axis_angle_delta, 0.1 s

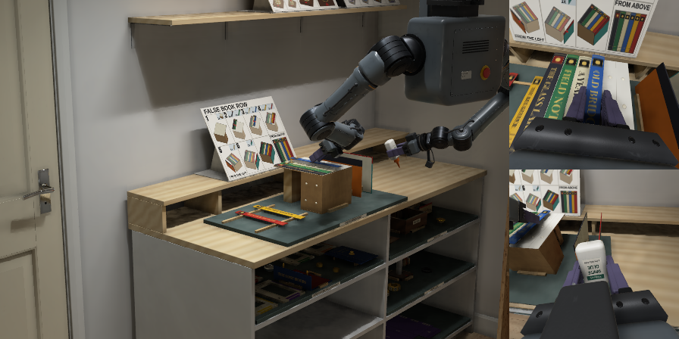R 422 -210 208, 89 26 -37, 34 -93 16, 43. L 568 66 194, 76 17 -62, 17 -98 -6, 30. Base. Camera -1673 2153 911, 76 -60 -24, -62 -78 0

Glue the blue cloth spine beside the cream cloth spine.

right position: 0.0 0.0 0.0; gripper: 4.0
left position: 0.0 -0.1 -0.2; gripper: 2.7
base: 0.0 0.0 0.0
